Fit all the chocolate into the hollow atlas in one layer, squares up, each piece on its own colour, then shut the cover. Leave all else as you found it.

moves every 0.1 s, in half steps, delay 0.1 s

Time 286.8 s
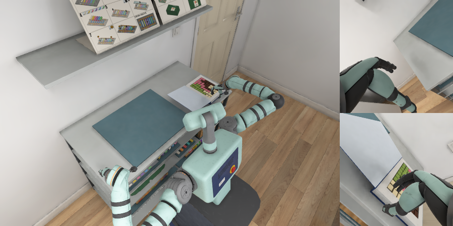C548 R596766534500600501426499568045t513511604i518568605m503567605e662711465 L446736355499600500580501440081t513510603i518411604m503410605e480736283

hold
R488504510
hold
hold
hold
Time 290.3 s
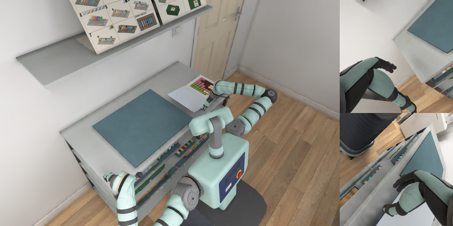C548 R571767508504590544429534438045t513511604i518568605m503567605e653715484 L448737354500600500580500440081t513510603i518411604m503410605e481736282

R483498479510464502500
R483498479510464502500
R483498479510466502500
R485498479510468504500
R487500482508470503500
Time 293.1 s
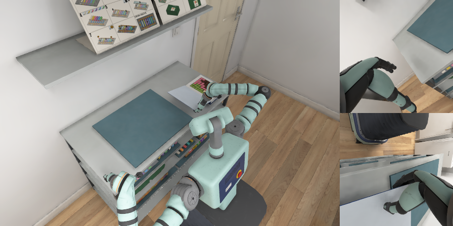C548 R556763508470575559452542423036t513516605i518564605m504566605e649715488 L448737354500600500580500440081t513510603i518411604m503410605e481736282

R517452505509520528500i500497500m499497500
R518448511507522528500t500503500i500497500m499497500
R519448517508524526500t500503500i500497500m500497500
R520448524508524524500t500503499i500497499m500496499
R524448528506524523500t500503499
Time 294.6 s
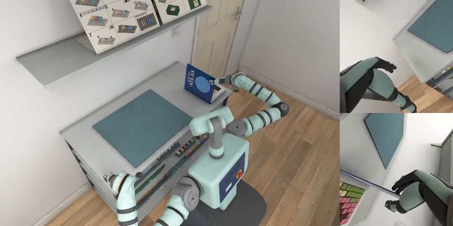C548 R586735543478558578403490480030t513518605i518560605m504560605e668724464 L448737354500600500580500440081t513510603i518411604m503410605e481736282

R547518557484520522500t500497500i500503500m500503500
R544524554484520522500t500498500e498522512
R540530551482520521500t500496500i500503500m500504500e498522512
R537536547480518523500t500498500i500502500m500502500e496516511
R533540542480516523500t500496500i500504500m500504500
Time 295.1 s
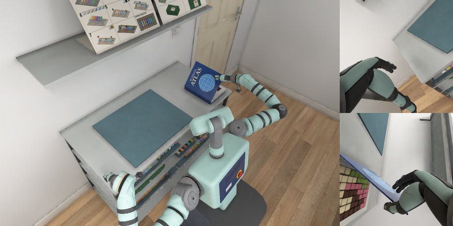C548 R596743556478566572405469499038t512514605i518564605m504564605e667729466 L448737354500600500580500440081t513510603i518411604m503410605e481736282

R528542537480518521500i500502500m500502500
R525546533480518521500t501495499i500503500m500503500
R522548526480518521500m500502500
R519548521480518521500t501496500i500503500m500503500
R513548518480516521500t500497500i500503500m500503500
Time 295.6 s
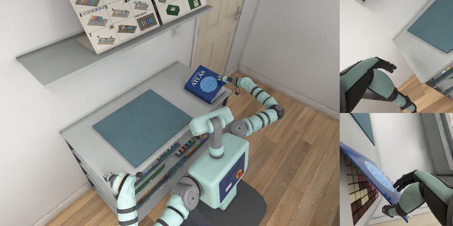C548 R603757565474574562415452522048t513508604i518568605m503568605e666734469 L448737354500600500580500440081t513510603i518411604m503410605e481736282

R510548514480516521500
R508546512481516519500t500499500i500502500m500502500
R505536507483514515500
R502524502488510512500t501501500
R500512498t501502500
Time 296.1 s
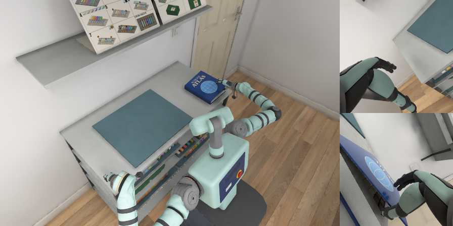C548 R604769568468579553429443541054t513504604i518571605m503571605e665739471 L448737354500600500580500440081t513510603i518411604m503410605e481736282

Rt501503501
Rt501503501
hold
Rt502503500
R505498497
R510498491
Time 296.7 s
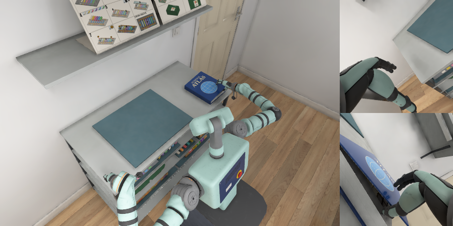C548 R605770568468579553429443542051t512508604i518571605m503571605e666740470 L448737354500600500580500440081t513510603i518411604m503410605e481736282

R510498488
R510498488
R510502491
R507506495
R503506496
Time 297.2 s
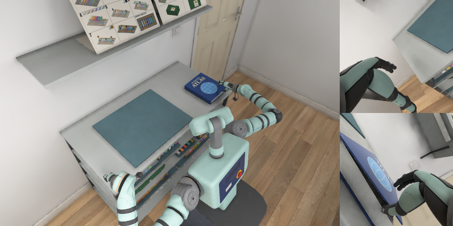C548 R607772565468579553429443542050t514509604i518571605m503571605e667742468 L448737354500600500580500440081t513510603i518411604m503410605e481736282

R500504498t499499500
R500502498
R502500498
R502500498
R503502496
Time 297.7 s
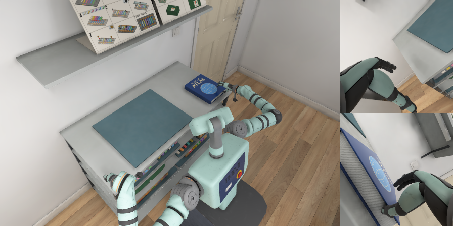C548 R607773565468579553429443542051t514507604i518571605m503571605e667743468 L448737354500600500580500440081t513510603i518411604m503410605e481736282

R503502496t499501500
R503500496
R503500496
hold
hold
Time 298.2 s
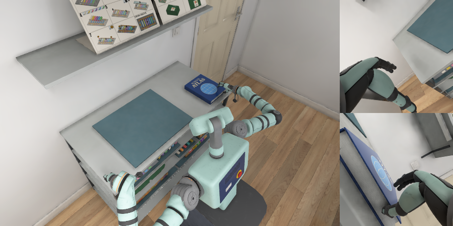C548 R607774565468579553429443542051t513508604i518571605m503571605e667744467 L448737354500600500580500440081t513510603i518411604m503410605e481736282

hold
R512492490
R524486478e511478482
R534472469e517448470
R529466472498500500500e512448478
R513478486e503474492
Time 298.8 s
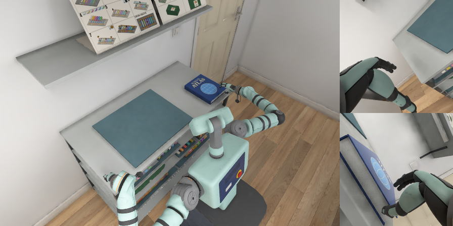C548 R613770560468579553429443542051t513508604i518571605m503571605e670735461 L448737354500600500580500440081t513510603i518411604m503410605e481736282

Re500494500
hold
R502498500
R506494499
R517480505
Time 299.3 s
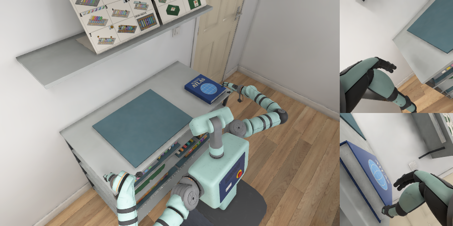C548 R613769560468579552429444542051t513508604i518571605m503571605e670734461 L448737354500600500580500440081t513510603i518411604m503410605e481736282

R530462513
R543444521e497498508
R554432527e496510510
R558430528e493514515
R555434525e490512521
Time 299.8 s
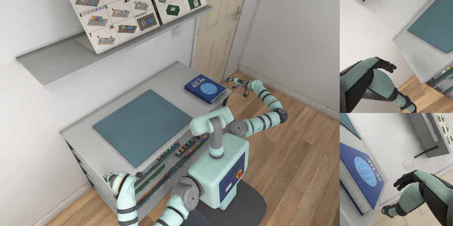C548 R624756565468579552429444542051t513508604i518571605m503571605e669735463 L448737354500600500580500440081t513510603i518411604m503410605e481736282

R541450519e490508521
R526466513e493502515
R513480504502502500500e497504506
Re500502502
hold
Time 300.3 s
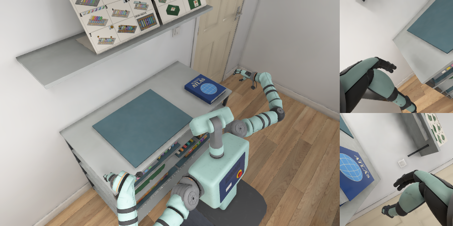C548 R633746569468579553429444542051t513508604i518571605m503571605e668736467 L448737354500600500580500440081t513510603i518411604m503410605e481736282

hold
R500498498
hold
hold
hold
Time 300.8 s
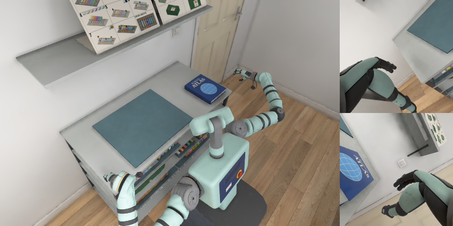C548 R632746569469579553429443543051t513508604i518571605m503571605e668736467 L448737354500600500580500440081t513510603i518411604m503410605e481736282

hold
hold
hold
hold
hold
